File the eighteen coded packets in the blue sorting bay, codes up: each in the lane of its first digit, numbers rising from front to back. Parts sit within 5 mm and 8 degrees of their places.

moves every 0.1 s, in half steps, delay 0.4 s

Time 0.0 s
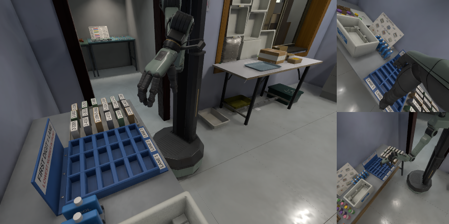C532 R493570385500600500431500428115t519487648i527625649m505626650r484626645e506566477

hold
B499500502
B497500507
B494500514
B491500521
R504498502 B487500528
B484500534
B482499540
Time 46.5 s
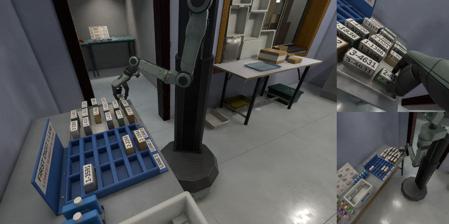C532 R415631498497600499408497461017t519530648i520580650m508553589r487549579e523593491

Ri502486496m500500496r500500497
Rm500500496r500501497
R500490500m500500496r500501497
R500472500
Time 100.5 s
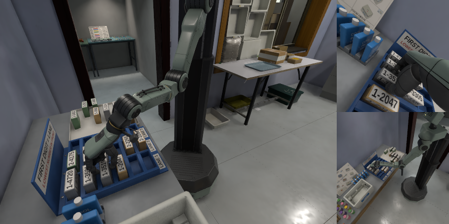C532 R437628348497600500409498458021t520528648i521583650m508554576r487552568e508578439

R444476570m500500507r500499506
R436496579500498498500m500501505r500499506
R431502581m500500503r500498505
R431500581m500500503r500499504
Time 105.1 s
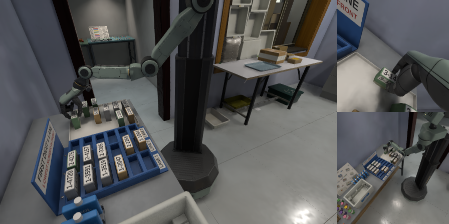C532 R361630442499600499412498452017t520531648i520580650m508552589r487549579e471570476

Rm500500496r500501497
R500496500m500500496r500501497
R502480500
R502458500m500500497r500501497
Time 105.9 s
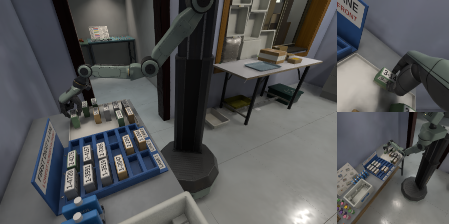C532 R362625442498600499412498452015t519532648i520580650m508553578r487550570e472570476

R574446480
R596478474500502498500
R607496470
R607500470
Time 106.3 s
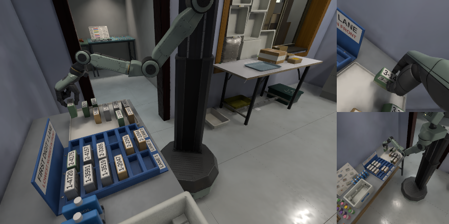C532 R364607441498600499412497453015t519532648i520580650m508554576r487551568e472571476

R607502470500500498500
R607502470500502498500
R607502470
R607502470
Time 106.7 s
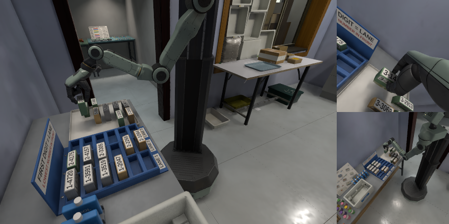C532 R388602435497600499411497454015t519532648i520580650m508554576r487551568e489582474

R607502470
R607502470500502496500
R607500470
R607502470
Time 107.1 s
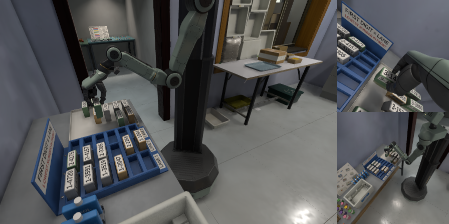C532 R408602429497600499411496455015t519532648i520580650m508554576r487551568e502588475

R607506470500500498500
R600516474
R576540480500500498500
R549560486
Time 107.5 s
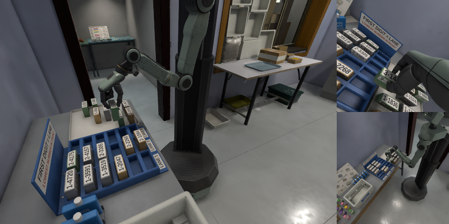C532 R434602422497600499410497456015t519532648i520580650m508554576r487551568e522593478

R523556494
R506538498
R500518500
hold
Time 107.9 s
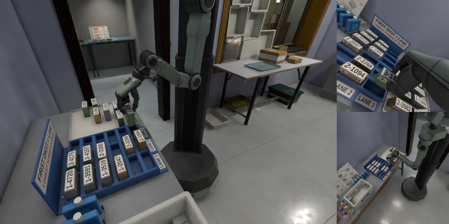C532 R451610417497600499410497456015t519532648i520580650m508554576r487551568e534594485

Rt502515496r500501499
hold
R500502500
R500506500500502498500
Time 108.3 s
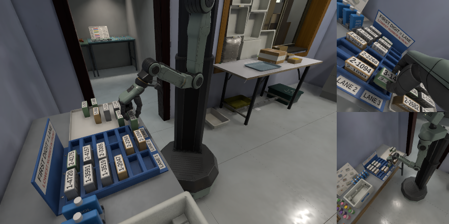C532 R452615417498600499410498456015t519532648i520580650m508554576r487551568e536594487

R500514500500504496500
R500526500
R500538500
R500544500
R500542500
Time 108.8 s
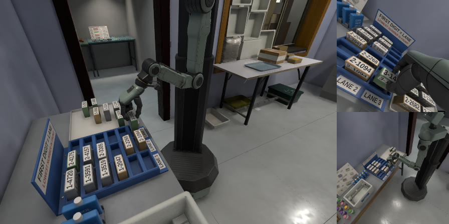C532 R452617417500600499409499457015t520532648i520580650m508554576r487552567e536594487

R500534500
R500524500
hold
hold
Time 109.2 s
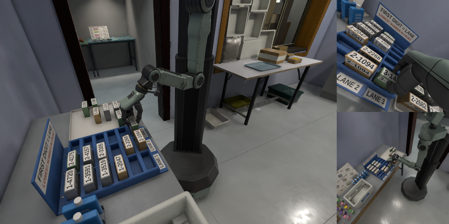C532 R452626417500600499409500458015t520532648i520580650m508554576r487552567e538594489

hold
R500502500t502511498i502490498
Rt500504499i500496499
Rt500499500i500501500
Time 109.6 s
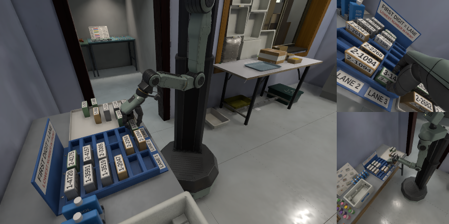C532 R452629417500600499409499458015t520532648i520580650m508554576r487552567e539594490

hold
Rt500499500
Ri500501500
Rt500498500i500502500
hold
R500496500
R500482500t500499500m500499506r500498505
R500464502i499501500m500498509r500497508
R495446516m500498509r500497508
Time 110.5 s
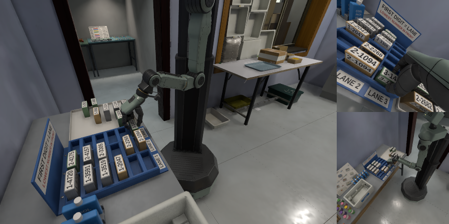C532 R452629417500600499409499458020t519529648i520583650m508554576r487552567e539594490

R487436535m500500503r500499506
R477456560500498502500m499500503r500500504
R469484582r500500503
R466498594500500502500m500500503
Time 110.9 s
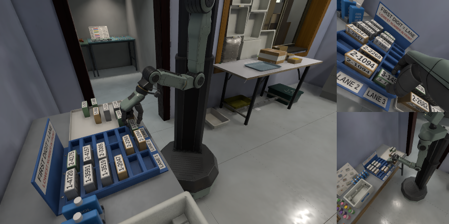C532 R451622418500600499409499458021t519528648i520584650m508551585r487549575e538594489

R466502594500500504500m500501502
R469510582m500501502
R475518566
R485524541
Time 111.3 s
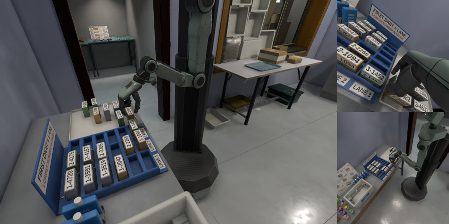C532 R445616435498600498410498457021t519528648i520585650m508551587r487548579e541594490

R495524518
R498514504
R500504502
R500500500
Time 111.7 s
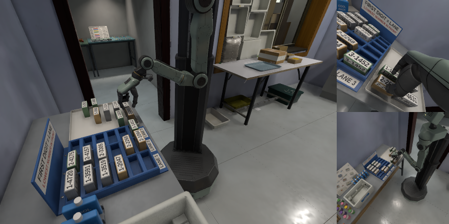C532 R440619449497600498410497457021t519528648i520585650m508552589r487548579e544594490

hold
hold
R500506500
R500514500
R500520500502500500500
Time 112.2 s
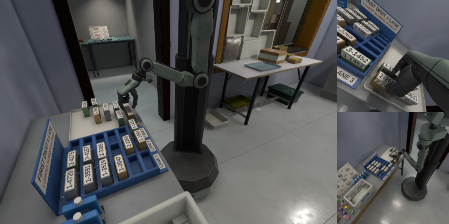C532 R440621450497600498410497457021t519528648i520585650m508552589r487548579e545594490

R500524500
R500520500
R500514500
hold
hold
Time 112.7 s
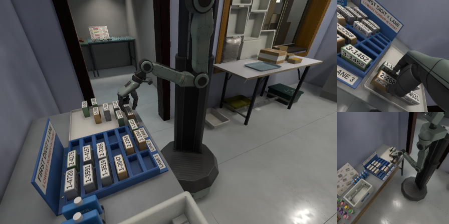C532 R440625450497600499410497457021t519528648i520585650m508552589r487548579e546594490

hold
R500504500t500503500i500497500
R500506500t500504500i500496500
R500508500t500504500i501495500
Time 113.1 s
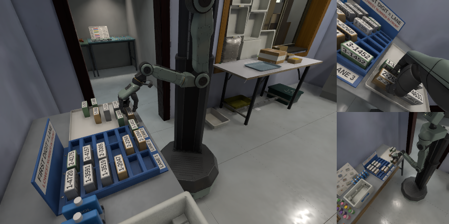C532 R440627450497600499410497457021t519528648i520585650m508552589r487548579e546594490

R500508500t500504500i501495500
Rt500502500i500498500
R500498500t501507498i501493498m500500498r500500498
R500482500t501513497i501487497m500500496r500500496
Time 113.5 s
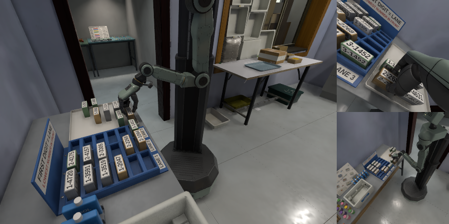C532 R439628450497600499410497457017t519531649i520582650m508552589r487548579e547594490

R500460500t501514496i502486496
R500430500t501515496i502485496m500500496r500500496
R500410494m500500496r500500497
R498408474m500500496r500500497
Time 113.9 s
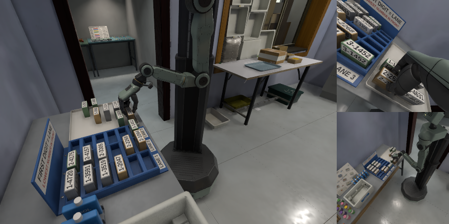C532 R440627450497600499410497457015t520532648i520580650m508552587r487548577e546594490

R498420450m500500496r500501497
R498450422
R498478400m500500496r500501497
R499494392
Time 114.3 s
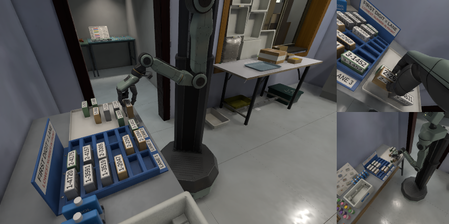C532 R440610448496600499410496457015t519532648i520580650m508552582r487548573e539594488

R498498394498498500500m500501498r500501498
R500500394
R500498394m500502499r500502499
R498498394
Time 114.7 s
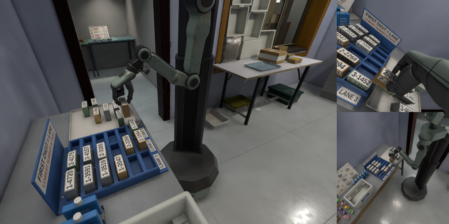C532 R439603428497600500410497457015t519532648i520580650m508552577r487550569e528594482

R498500394
R498502394
R498508398
R498530420
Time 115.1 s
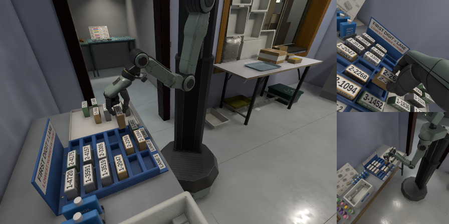C532 R439603404497600499410497456016t519532648i520580650m508554576r487552568e519592472

R500550446
R500550474
R498534494
R500518502
